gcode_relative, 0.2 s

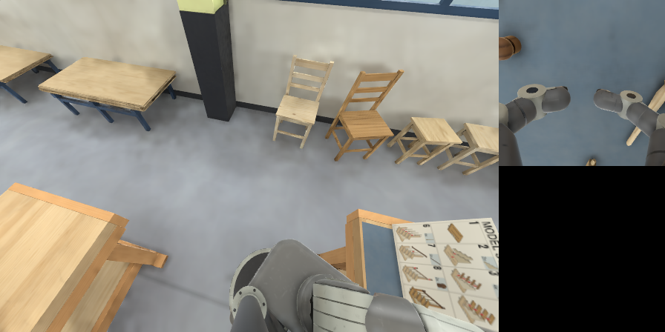R 160 -731 41, 8 -10 -99, -62 78 -13, 24, tips 0 -24 158, 30 124 157, 0 23 160, -30 125 157. Base. Camera -5 199 866, 42 33 -84, 62 -78 0

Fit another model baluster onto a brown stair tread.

G91 G1 X2.6 Y9.8 Z2.4 A0.7 B0.6 C13.6 S23.8
